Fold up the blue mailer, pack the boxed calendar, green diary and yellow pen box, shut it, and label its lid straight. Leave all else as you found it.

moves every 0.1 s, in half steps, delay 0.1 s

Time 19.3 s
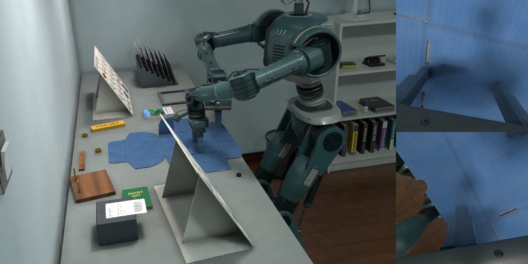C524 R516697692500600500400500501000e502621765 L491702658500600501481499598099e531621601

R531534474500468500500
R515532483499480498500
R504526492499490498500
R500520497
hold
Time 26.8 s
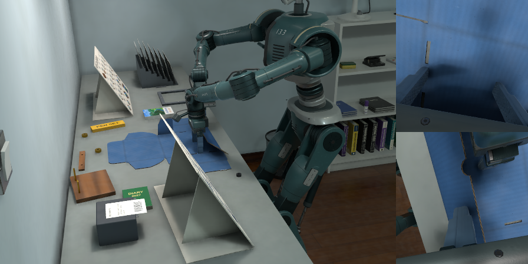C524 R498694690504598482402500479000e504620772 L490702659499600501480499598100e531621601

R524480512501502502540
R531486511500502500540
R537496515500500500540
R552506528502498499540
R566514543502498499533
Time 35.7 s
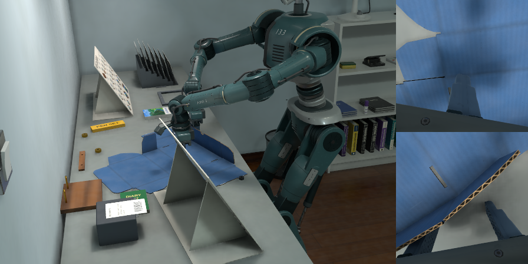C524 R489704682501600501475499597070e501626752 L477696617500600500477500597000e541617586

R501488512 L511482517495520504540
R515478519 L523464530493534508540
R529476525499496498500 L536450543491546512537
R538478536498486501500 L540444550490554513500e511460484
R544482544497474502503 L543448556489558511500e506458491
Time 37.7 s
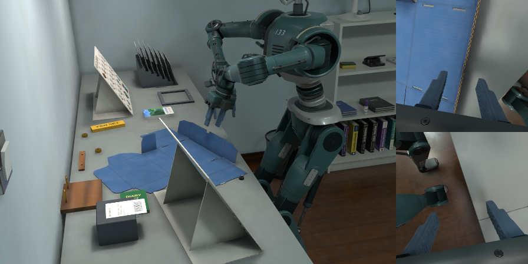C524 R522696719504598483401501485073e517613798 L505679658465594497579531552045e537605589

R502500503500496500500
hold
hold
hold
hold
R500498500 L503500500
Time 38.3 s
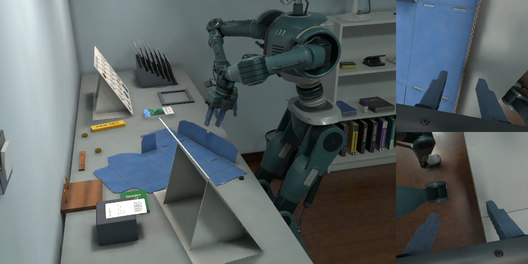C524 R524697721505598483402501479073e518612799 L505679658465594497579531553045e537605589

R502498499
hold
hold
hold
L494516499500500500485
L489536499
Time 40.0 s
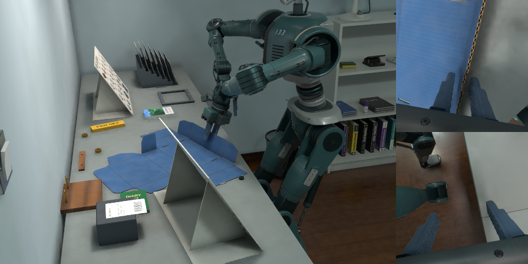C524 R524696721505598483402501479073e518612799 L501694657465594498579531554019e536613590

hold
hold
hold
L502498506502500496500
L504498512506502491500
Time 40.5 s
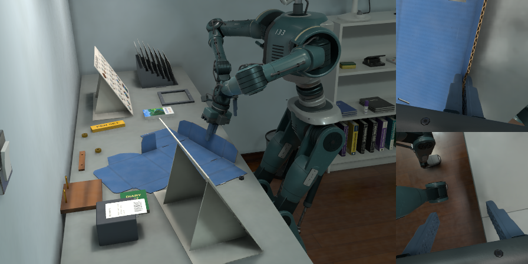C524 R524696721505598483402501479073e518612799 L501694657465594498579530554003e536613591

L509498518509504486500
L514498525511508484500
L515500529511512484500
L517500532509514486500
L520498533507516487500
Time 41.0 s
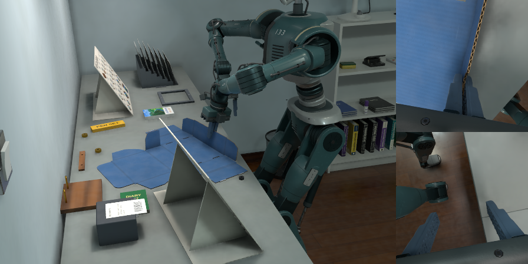C524 R524696721505598483402501479073e518612799 L504693662477597507584516551003e536613591

L519500531507518487500
L516500531506520488500
L513500527503522490500
L510500523501522494500
L506500518500520497500
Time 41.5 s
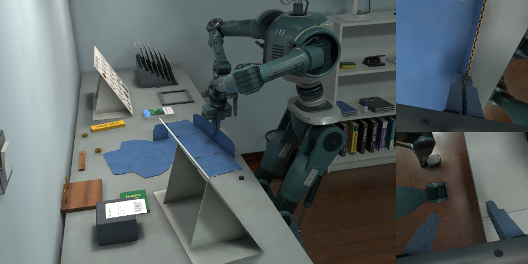C524 R524696721505598483402501479073e518612799 L509693671490598515593504536003e534613594

L503500513500518500500
L499500511500518500500e493494510
L498500507500512500500e493490510
L498500504500506500500
hold
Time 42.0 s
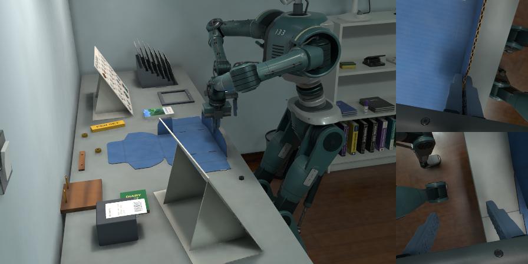C524 R524696721505598483402501479073e518612799 L509693674493598517598504520003e532613597

hold
hold
R478506494
R457512490500500503500
R454512490
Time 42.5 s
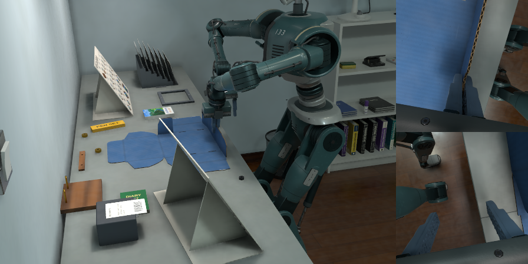C524 R522697720505598483402501479073e517612798 L509693675493598517598504519003e532612597

R459508489
R454502482
R451498475
R456498466
R466500458 L501500502
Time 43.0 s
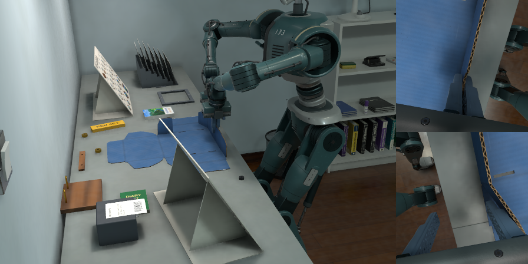C524 R509699716504598483402500479073e513612793 L509693675493598517598504520003e532612597

R483500458
R495500461500500500495
R505500464
R509500466498500501484
R503500468e487498473
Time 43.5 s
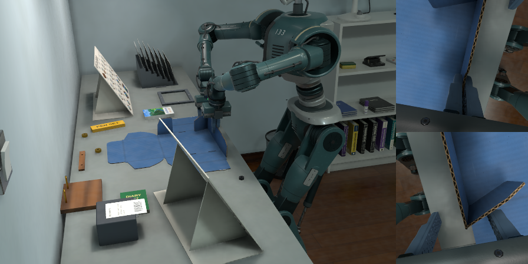C524 R505699705504599484402501479068e507613783 L509693675493598517598504519003e532612597

R500500470500498500479
R497500477
R498500484500500500480
R496500491
R494500492500500500479
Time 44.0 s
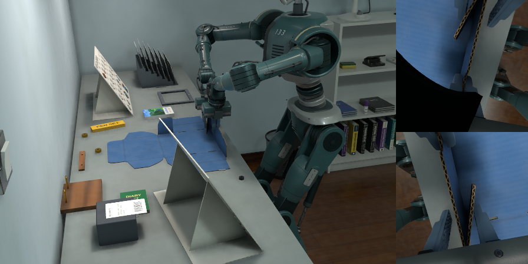C524 R505699698503599483402500479029e504614776 L509693675493598517598503519003e532612597

R494500495
R494500499
hold
hold
hold
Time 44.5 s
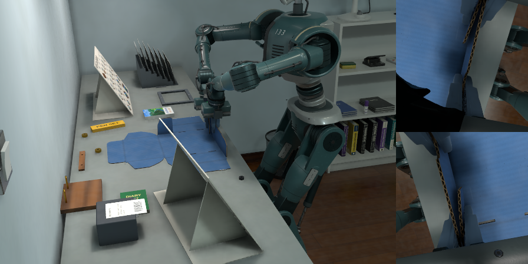C524 R504699697503599483402499479009e504614775 L509693675494598517598503520003e532612598

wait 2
R501500502499500498513
R502500506499500498527
R501500514
R501500524500500497522
R498500534
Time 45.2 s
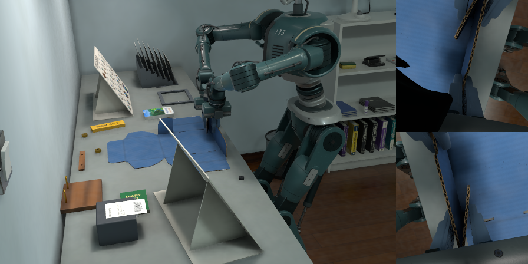C524 R504699698503598483402499479027e504614777 L509693675493598517598503519003e532612598

R494500542 L500500500500500503540
R485500547 L503498500497500515540
R481498545500502500500 L508490501494500525538
R486484528502512499500 L510472503495500519500
R492466509503524498500 L508456501499498508500
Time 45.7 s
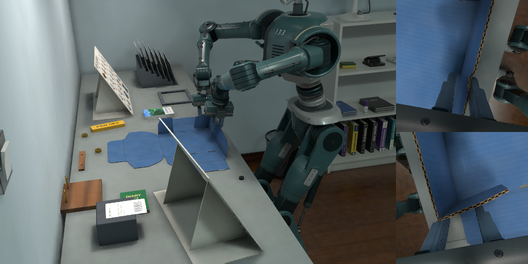C524 R501698709504598483402500480040e509612787 L510692675483598515597514518025e532611598

R489444499506540498500e497466500 L503444488502490499500
R487432493505552496500 L494444472501478494460
R484438479506556495500 L476462448502462493460
R480454467506558495540 L463486428501450492460
R474474447505558494500 L456498416501442489467e529492463
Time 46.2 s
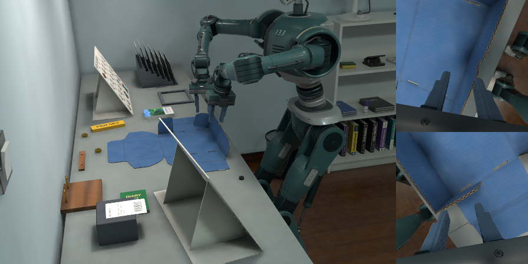C524 R498684709500599487402502519040e509605787 L509679669480597512593515535033e535605592

R471490432505558494500 L453500415501440489500
R471498426506560495500 L451502416503440490500
R473502428506560495500 L452506418503440490500
R478522441505558494500e482510423 L449514420500440490500
R484544457506558495500 L446524426500442490500
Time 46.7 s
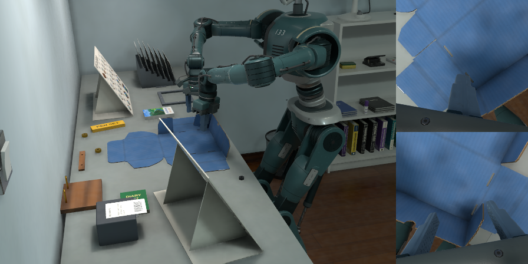C524 R490681691498600493428503569079e501605767 L495680646486599504560505580000e543605583

R493562470505558496500 L444530430501442489500
R499572478505556496500 L442534431503440490500
R499566483505544496500 L445540434501440492500e486522518
R499558488503530498500 L453544438501444492500e480522523
R499546496500516500500 L466542453500456493500
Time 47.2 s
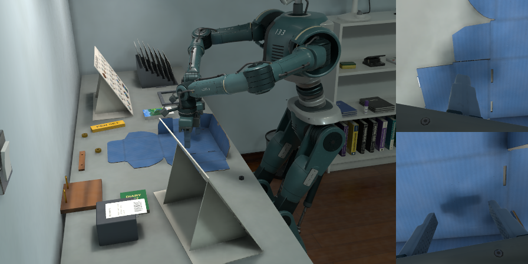C524 R488697683500600500472500596080e499614752 L480688626496600501507500600000e541610584

R500536500 L478534469499468496500
R499522498 L489518486499482498500
R500524500500500500500
R500524500
hold
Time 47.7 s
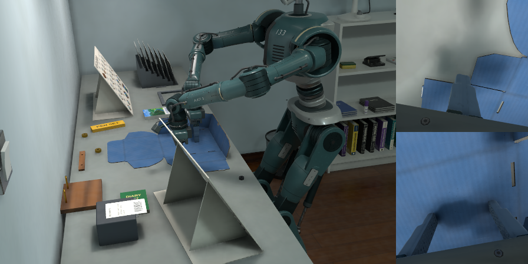C524 R488703682499600502479498598080e500618749 L475695618500600500481500598000e538615588

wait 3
L496502498
hold
hold
L497502500
hold
hold
L493522500
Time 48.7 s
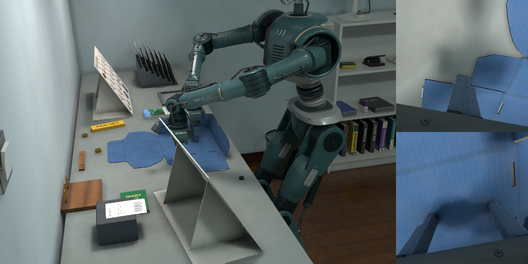C524 R488703682500600502479498598080e500618749 L475695618500600500481500598000e538615588

L490542500
L491540502502502499500
L495524504
L496512508
L496506511
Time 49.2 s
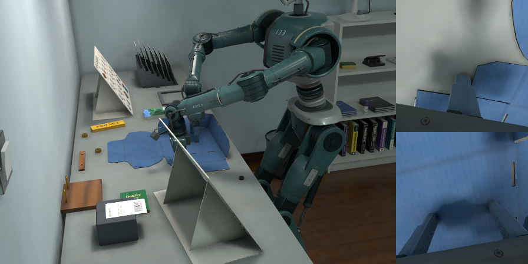C524 R488703682500600502479498598080e500618749 L473703619500600501482500598000e537619591

L494502512
L494500512
L494494509
L494484509501500502500
L496478511
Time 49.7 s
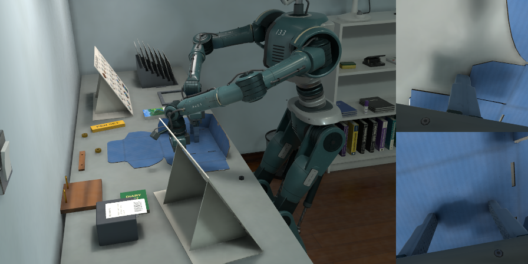C524 R488703682500600502479498598080e500618749 L473702620501600500482501598000e536619592

L495474514
L495472516
L495470519e496478501
L494468525
L493468530
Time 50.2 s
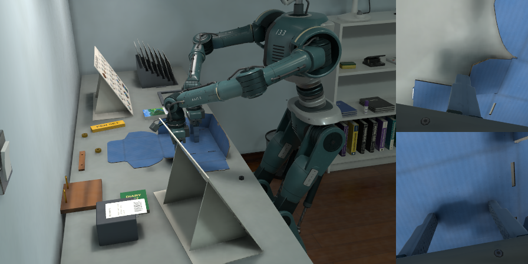C524 R488703682500600502479498598080e500618749 L472695622500600499481501598000e536615591

L491472537
L488478544
L487490553
L488500557
L489508554
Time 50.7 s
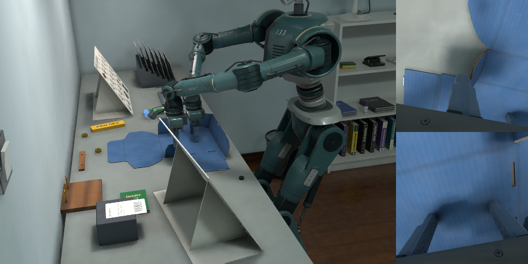C524 R488703682499600502479498598080e500618749 L470687632500600500482500598000e533612596

L489516551
L489524549e482510539
L488528544e482512542
L490534536e488518534
L492538529e492522529
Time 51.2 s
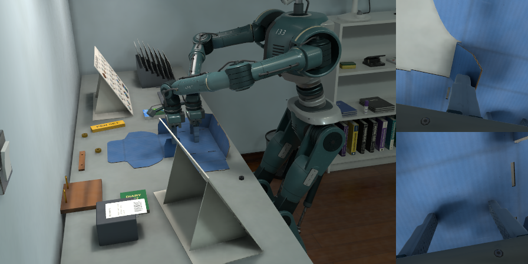C524 R488703682500600502479498598080e500618749 L468692646500600500482500598000e528615606

L495540519e494522525
L494534512
L496520505
L498508501
hold
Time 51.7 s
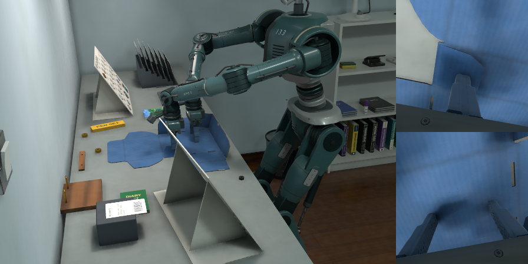C524 R488703682500600502479498598080e500618749 L467700651500600500481500598000e526620612

hold
hold
L498484491500510500500
L499466483501520502500
L502460473502524503500
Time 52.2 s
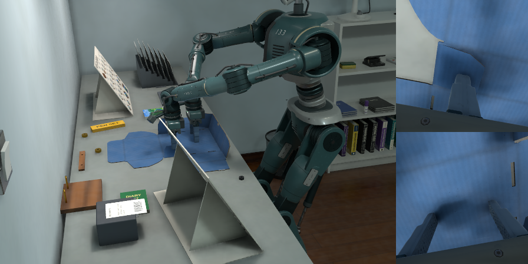C524 R488703682500600502479498598080e500618749 L467698651500600500485500599000e526619611

L506464465503526500500
L506472455503524500500
R500522500497496500465 L508482451501524502500
R503512500497488502500 L512490456501520502500
R506498501496474505500 L518494464501518502500e521486461
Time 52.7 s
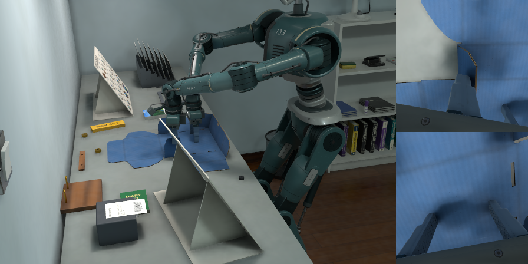C524 R488703682499600502479498598080e500618749 L469689641497600503508498600000e531614599

R510476497497458510500e496472508 L538494468501526502500
R510452497498446514500 L561486471502532503540
R513442497499442516500 L577482486502536503540
R514446499501442514500 L584484504502538503540
R522450499501442514500 L587482512502538503540
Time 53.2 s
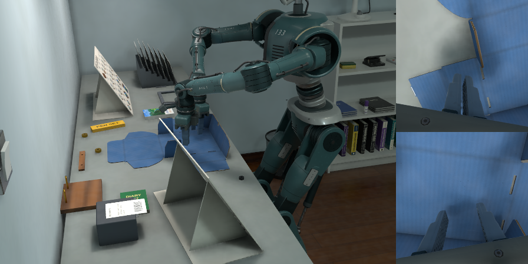C524 R490695681490599498443495582045e499611752 L482686633495600505534497594009e541609584

R532454496501442514500e500458510 L590480512504538502540e527494477
R539460495501442514500e502458506 L590482512504536502540e544486466
R543466497501442514500 L590486512502536503536e545486463
R546472498501444514500 L590492512502538503500
R549476498501444514500 L589498515504538502500
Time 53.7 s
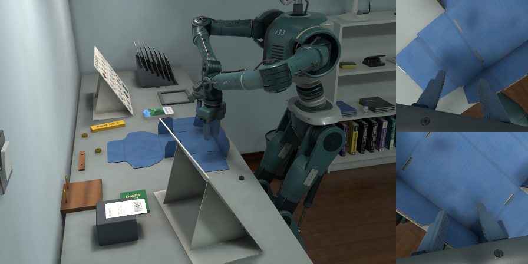C524 R499682681479597490409484539045e499600755 L507681636494599509565497576054e554606573

R553488497501442514500 L591502516504538502500
R554502499501444514500 L588506516502538503500
R543520500501454512500 L578514513502538503500
R526536498502464509485e497512487 L566528510502538503500
R505554496501480504500e496526485 L538552506501536502500e503518498
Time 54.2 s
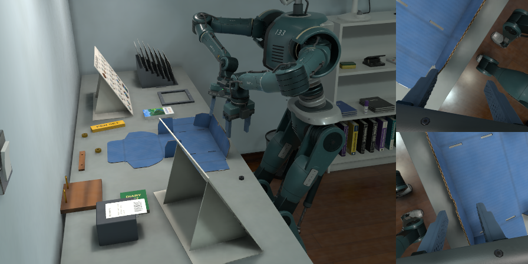C524 R512681680475594479405472489045e499598755 L531681640494599514588498547072e565607566

R488564497501494502500 L512568503502534503500e490522507
R483554498 L498562501502528503500
R490534497500500500470 L497546500501520502500
R496516498 L499524498
L499506498500502500500
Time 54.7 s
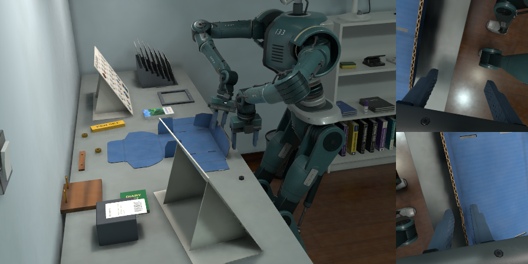C524 R511694679475594477407470480021e499605752 L535696641496598517598500519072e564613567

hold
hold
L500500500
R498500501500500497500
R497500500501500489500
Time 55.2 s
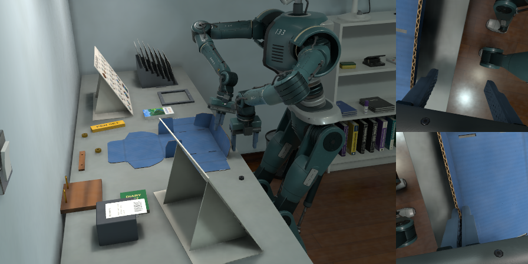C524 R511695679474594477407470480003e499606752 L535697641497598517598500518072e564613567

R493498498504500482500
R493498498504500479500
R492498499503500478500
R490498497503500478500 L490502500
R492498496504500479500 L483504501
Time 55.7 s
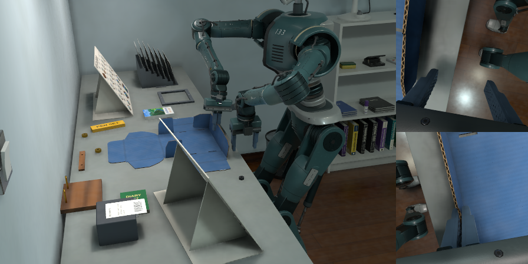C524 R510694679490598480403486479003e499604754 L535697641497598517598500518072e564613567

R496500498503500488500 L488502501
R499500498499500496500
L500500500
hold
hold
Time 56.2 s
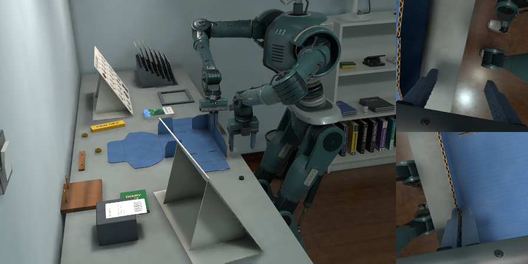C524 R509694679500598482402496479003e499604754 L533697641497598517598500518072e563613568

hold
L502500499
L503500500
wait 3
L483502498
L466504496
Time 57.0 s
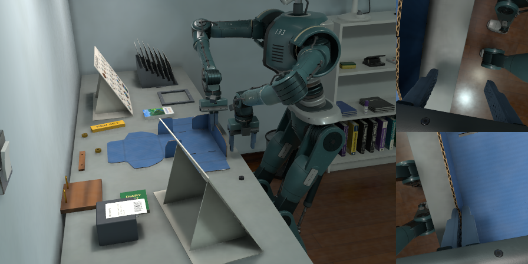C524 R509694679500598482402496479003e499604754 L533697641497598517598500518072e563613568

L453502498
L445500504
L445498517
L451500525
L466500531
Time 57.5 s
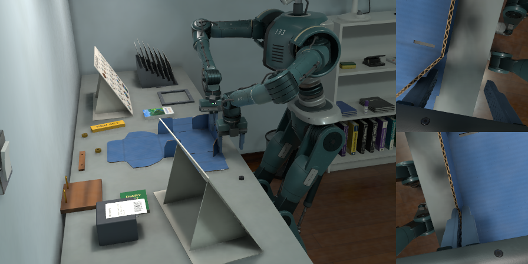C524 R508694679500598482402496480003e499604754 L521698642497598517598500519072e556614572

L481500535500500500496e465500527
L490500536
L494500535501500502480
L490500530
L488500527500500500479
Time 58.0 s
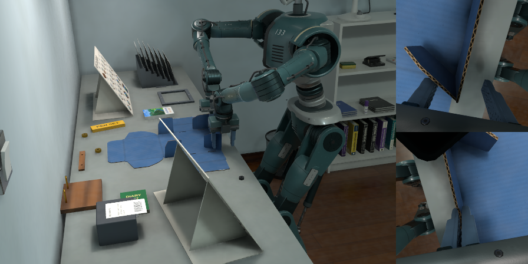C524 R509694679500598483402496479003e499604754 L516698651497598517598500519059e547614579

L489500521
L491500514500502500480
L490500507
L491500504502500499479
L494500502
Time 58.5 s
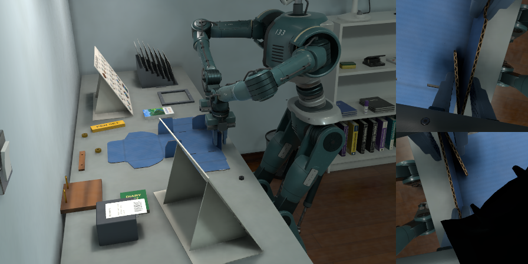C524 R509694679500598483402496479003e499604754 L512698656497599517598500518023e543615583

L494500499
hold
L497500500500500500500
hold
hold
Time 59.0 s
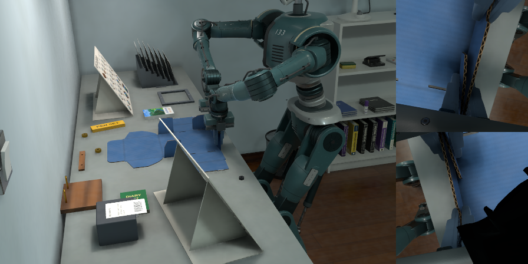C524 R508694679501598483402497480003e499604754 L511698656497598517598500519009e543615583

R503500500
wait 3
L502500499502500499513
L504500495502500499527
L507500487
L511500479499500498518
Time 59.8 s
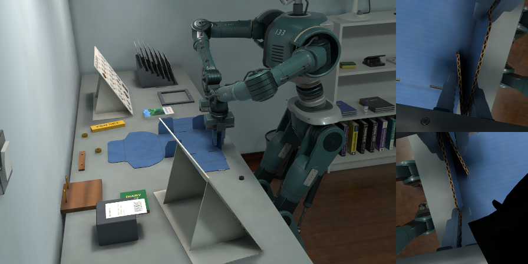C524 R509694679500598482402497479003e499604754 L512698656496598518598500519022e543615583

L511500469
R500500500500500503540 L511500459
R507498502497500515540 L508500451
R514492505495500526540e501480492 L501500449500500500540e531486474
R515474503496500518540e501470494 L492500466499500498540
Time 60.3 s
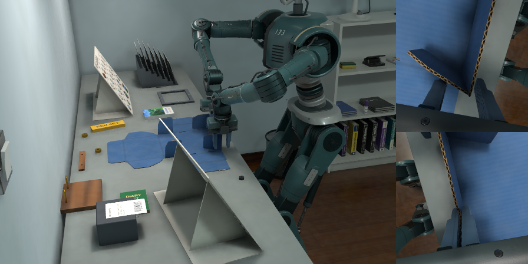C524 R509694679495598481403491479003e499603754 L514698646497598517598500519040e550614576

R510456503499502506540 L482498483496500495540
R501444502499510498534 L469494486493502490540
R492442503501520494540 L458490482490502487540
R475462504502536493540 L450488478487500487534
R460486503503550490540 L446488476486500485500
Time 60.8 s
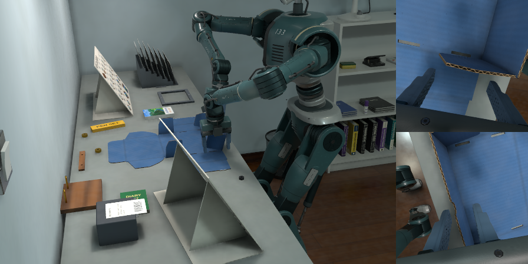C524 R510682680487597481402484487038e500595756 L508697639503599513598495518085e548612578

R451498502501558489533 L443488478489500486500
R450500503501560489500e499506496 L441488482493500490500
R454504505501560489500e500504493 L441488485494500495500
R460510503501560489500 L439488486
R467524503504560489500 L437488490
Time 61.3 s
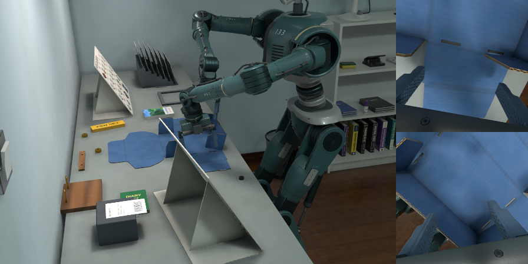C524 R498680681488599489408493539080e500595755 L492693634514599503597486519110e539611587

R477536503504558489500 L437490490e474498538
R482544503501558489500 L443492491
R482546503500560490500 L448490492
R482546503503560490500 L462494494
R484544502503556490500e499528483 L476496495
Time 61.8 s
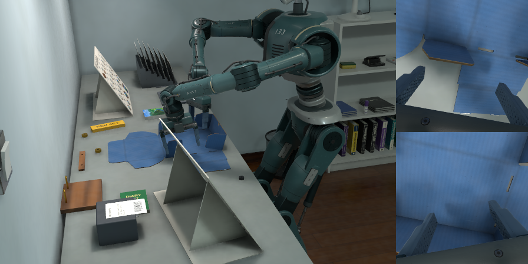C524 R491690682494600497444499583080e499603752 L476691631514599503597485519110e532612597

R487544500501546492500 L489498499
R490542500501532494500
R494536502500516497500
R498534501
R500526500
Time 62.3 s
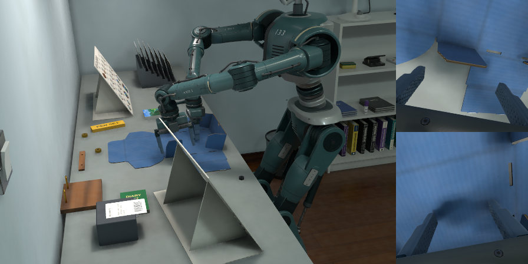C524 R488702682500600500479500598080e499612748 L472690630514599503597486519110e530613600

R500524500
R500526500
hold
hold
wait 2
L493504498
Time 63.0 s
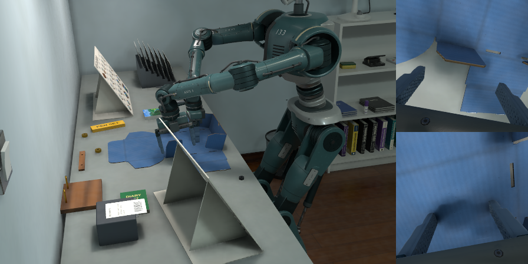C524 R488703682499600502479498598081e499613747 L473690630514599502597486519110e530613600

hold
hold
hold
R502526493496500498529 L495502519
R503526485 L492504536
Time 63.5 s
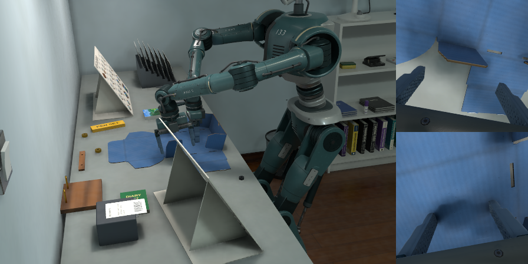C524 R488703682500600502479498598081e499613747 L472690631514599502597486519110e530613600

R505528484 L493506543
R505528484 L493504540502500499500
L503500528e494492509
L517498512
L521492501
